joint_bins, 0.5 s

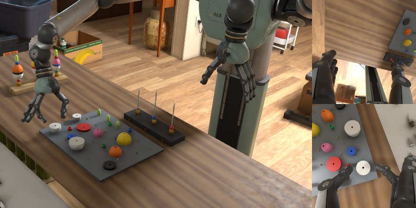R joints 82 44 -114 45 -46 40 128, 670 -401 79, 19 46 -87, 92 -39 0, 52, tips 0 -36 145, 23 98 133, 0 34 147, -23 102 129. L joints 132 31 -125 104 -71 31 -112, 527 189 346, 0 0 -100, 0 -100 0, 126, tips 0 76 145, 23 -74 147, 0 -74 147, -23 -74 147. Torso joints 799. Base. Camera 1559 603 844, -75 -47 -46, -57 82 8

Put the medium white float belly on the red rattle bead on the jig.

119 125 130 122 133 128 127 107 128 128 128 128 128 128 128 128 128 128 128 128 128 128 128 128 128 128 128 255 128 128 128 128 128 128 128 128 128 128 128 128 128 128 128 128
